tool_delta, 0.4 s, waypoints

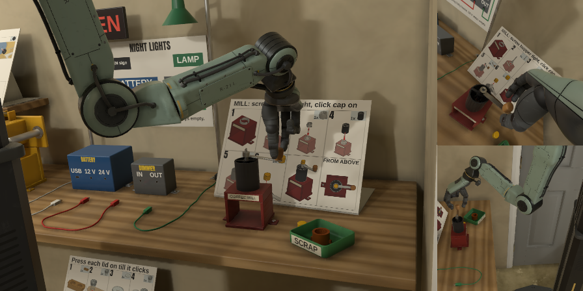R 115 297 1074, -5 100 2, 31 0 95, 42, tips 20 26 148, 31 87 149, 8 87 150, -13 49 78. Camera 494, -2 25 97, 100 8 0

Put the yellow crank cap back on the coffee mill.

R485493469500499507501t500499500i500500500m500500500r500500501
